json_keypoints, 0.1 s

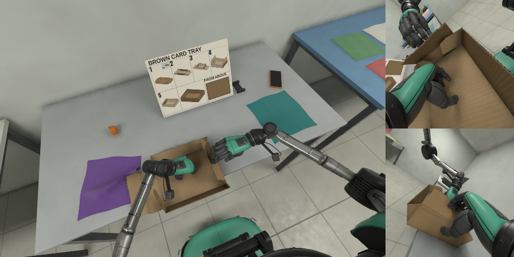R 423 -68 893, 1 57 -82, 2 82 57, 56, tips 15 11 124, 21 83 125, 4 82 125, -12 83 121, -28 84 110. L 436 83 817, 0 0 -100, -6 100 0, 27, tips 16 -18 124, 15 -75 125, 6 -44 73, -10 -40 64, -21 -39 58. Base. Camera 201 111 1601, 49 -15 -86, -34 -94 -4
{"right": {"points": [422.0, -136.6, 990.7, 422.4, -98.8, 870.7, 423.7, -36.6, 914.3], "thumb": [15.0, 11.4, 124.5], "index": [20.9, 82.8, 125.3], "middle": [4.1, 82.0, 125.2], "ring": [-12.4, 82.5, 121.4], "little": [-27.9, 84.4, 109.5]}, "left": {"points": [435.3, 83.2, 937.2, 434.2, 106.8, 817.2, 437.2, 60.1, 817.1], "thumb": [15.5, -17.7, 124.2], "index": [15.1, -75.3, 124.7], "middle": [6.3, -43.7, 72.6], "ring": [-9.9, -40.3, 64.4], "little": [-21.1, -38.9, 58.2]}, "base": [0.0, 0.0, 0.000]}

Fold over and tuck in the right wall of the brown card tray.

{"right": {"points": [423.2, -135.3, 989.8, 423.4, -98.0, 869.6, 424.9, -35.7, 912.8], "thumb": [15.0, 11.2, 124.5], "index": [21.0, 81.8, 125.3], "middle": [4.1, 82.2, 125.2], "ring": [-12.3, 82.7, 121.4], "little": [-27.8, 84.4, 109.5]}, "left": {"points": [434.3, 85.6, 923.9, 432.3, 108.9, 803.8, 435.2, 61.5, 804.0], "thumb": [15.5, -17.2, 124.8], "index": [15.0, -76.0, 125.2], "middle": [6.3, -43.7, 72.7], "ring": [-9.9, -40.4, 63.9], "little": [-21.3, -39.5, 57.5]}, "base": [-0.1, 0.0, 0.000]}
